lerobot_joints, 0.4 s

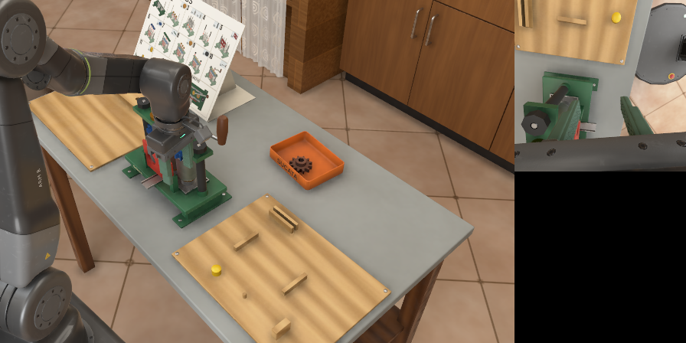R joints -18 22 99 0 59 102, 458 64 200, 0 0 -100, -99 -11 0, 54. Torso joints 443. Base. Camera -76 -620 994, 55 48 -68, 66 -75 1
{"j1.pos": -18.4, "j2.pos": 22.0, "j3.pos": 99.1, "j4.pos": 0.1, "j5.pos": 58.8, "j6.pos": 102.0, "grip.pos": 49, "t1.pos": 443.0, "forward.pos": 0.0, "left.pos": 0.0, "turn_left.pos": 0.0}

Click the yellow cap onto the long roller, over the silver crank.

{"j1.pos": -6.5, "j2.pos": 25.4, "j3.pos": 108.5, "j4.pos": -0.2, "j5.pos": 46.2, "j6.pos": 90.3, "grip.pos": 49, "t1.pos": 443.0, "forward.pos": -0.1, "left.pos": 0.0, "turn_left.pos": 0.0}
